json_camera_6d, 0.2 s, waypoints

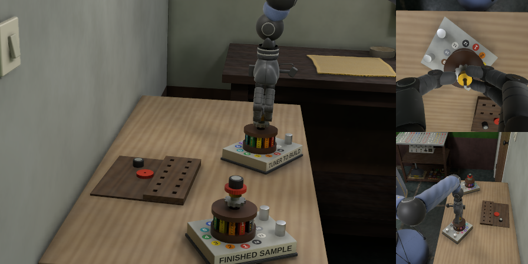R 187 -39 1891, -4 94 34, -14 33 -93, 20, tips 0 -21 157, 15 15 158, -15 27 161. Base. Camera 718, 4 -94 -33
{"arm": {"position": [0.187, -0.039, 1.891], "rotation": [0.989, 0.082, -0.122, -0.143, 0.329, -0.933], "gripper": 0.020, "thumb": [0.000, -0.021, 0.157], "index": [0.015, 0.015, 0.158], "middle": [-0.015, 0.027, 0.161]}, "base": [0.000, 0.000, 0.000]}

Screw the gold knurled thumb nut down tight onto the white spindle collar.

{"arm": {"position": [0.184, -0.040, 1.890], "rotation": [0.995, 0.064, -0.074, -0.091, 0.332, -0.939], "gripper": 0.022, "thumb": [0.000, -0.021, 0.157], "index": [0.015, 0.020, 0.159], "middle": [-0.015, 0.024, 0.161]}, "base": [0.000, 0.000, 0.000]}
